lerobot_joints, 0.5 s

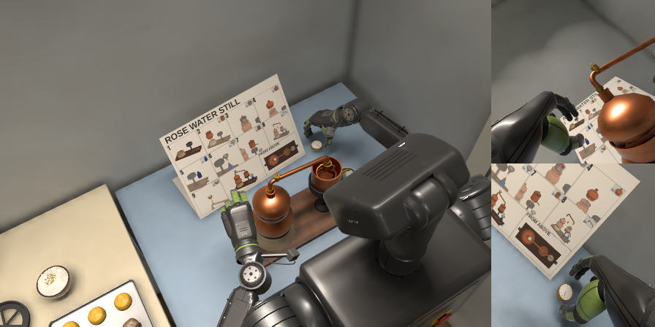R joints 38 30 -29 62 52 -51 -12, 614 -282 62, 0 9 -100, 96 29 3, 56, tips 15 11 124, 23 82 126, 7 82 125, -10 40 66, -22 40 60. L joints -1 37 -42 128 125 39 -105, 440 96 230, 80 -20 -57, -54 18 -82, 32, tips 15 -24 125, 23 -70 125, 6 -70 125, -10 -40 66, -21 -39 59. Torso joints 468. Base. Camera -156 312 1274, 54 -23 -81, -49 -87 -9
{"right_j1.pos": 37.8, "right_j2.pos": 30.2, "right_j3.pos": -29.3, "right_j4.pos": 61.7, "right_j5.pos": 52.5, "right_j6.pos": -51.3, "right_j7.pos": -12.1, "right_grip.pos": 58, "right_thumb_x.pos": 15.0, "right_thumb_y.pos": 11.3, "right_thumb_z.pos": 124.4, "right_index_x.pos": 23.5, "right_index_y.pos": 82.0, "right_index_z.pos": 125.5, "right_middle_x.pos": 6.5, "right_middle_y.pos": 82.2, "right_middle_z.pos": 125.3, "right_ring_x.pos": -10.0, "right_ring_y.pos": 40.3, "right_ring_z.pos": 66.3, "right_little_x.pos": -21.5, "right_little_y.pos": 39.6, "right_little_z.pos": 59.7, "left_j1.pos": -0.7, "left_j2.pos": 36.7, "left_j3.pos": -42.4, "left_j4.pos": 128.4, "left_j5.pos": 124.7, "left_j6.pos": 39.1, "left_j7.pos": -105.0, "left_grip.pos": 33, "left_thumb_x.pos": 14.7, "left_thumb_y.pos": -23.5, "left_thumb_z.pos": 124.7, "left_index_x.pos": 23.2, "left_index_y.pos": -70.0, "left_index_z.pos": 125.1, "left_middle_x.pos": 5.8, "left_middle_y.pos": -70.1, "left_middle_z.pos": 125.1, "left_ring_x.pos": -9.7, "left_ring_y.pos": -40.4, "left_ring_z.pos": 66.2, "left_little_x.pos": -21.1, "left_little_y.pos": -38.7, "left_little_z.pos": 59.5, "t1.pos": 467.8, "forward.pos": 0.0, "left.pos": 0.0, "turn_left.pos": 0.0}

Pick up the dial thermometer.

{"right_j1.pos": 40.0, "right_j2.pos": 29.2, "right_j3.pos": -31.9, "right_j4.pos": 61.1, "right_j5.pos": 47.5, "right_j6.pos": -52.0, "right_j7.pos": -11.7, "right_grip.pos": 59, "right_thumb_x.pos": 14.8, "right_thumb_y.pos": 11.2, "right_thumb_z.pos": 124.3, "right_index_x.pos": 23.5, "right_index_y.pos": 81.9, "right_index_z.pos": 125.6, "right_middle_x.pos": 6.5, "right_middle_y.pos": 81.6, "right_middle_z.pos": 125.4, "right_ring_x.pos": -9.6, "right_ring_y.pos": 40.3, "right_ring_z.pos": 66.2, "right_little_x.pos": -21.3, "right_little_y.pos": 39.6, "right_little_z.pos": 59.7, "left_j1.pos": -0.7, "left_j2.pos": 36.7, "left_j3.pos": -42.5, "left_j4.pos": 128.5, "left_j5.pos": 124.7, "left_j6.pos": 39.1, "left_j7.pos": -105.1, "left_grip.pos": 33, "left_thumb_x.pos": 14.7, "left_thumb_y.pos": -22.9, "left_thumb_z.pos": 124.1, "left_index_x.pos": 23.2, "left_index_y.pos": -70.4, "left_index_z.pos": 125.2, "left_middle_x.pos": 5.8, "left_middle_y.pos": -70.1, "left_middle_z.pos": 125.0, "left_ring_x.pos": -9.7, "left_ring_y.pos": -40.2, "left_ring_z.pos": 65.4, "left_little_x.pos": -20.8, "left_little_y.pos": -38.6, "left_little_z.pos": 59.4, "t1.pos": 467.8, "forward.pos": 0.0, "left.pos": -0.1, "turn_left.pos": 0.0}
